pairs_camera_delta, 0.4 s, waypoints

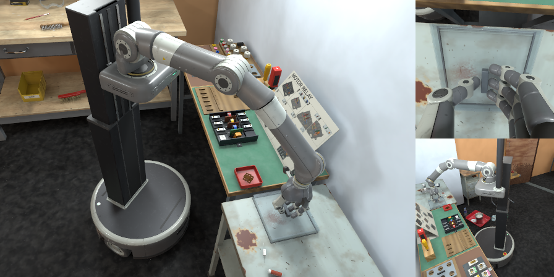R 316 279 1218, -8 69 72, 96 -13 23, 15, tips 0 -22 175, 30 17 178, 0 17 178, -30 16 178. Base. Camera 1081, 9 -69 -72

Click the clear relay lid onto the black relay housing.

grip=-7 thumb thumb_x=+0 thumb_y=+9 thumb_z=-2 index index_x=+0 index_y=-5 index_z=-1 middle middle_x=+0 middle_y=-6 middle_z=-1 ring ring_x=+0 ring_y=-6 ring_z=-2 | base forward=+0 left=+0 turn_left=+0.0
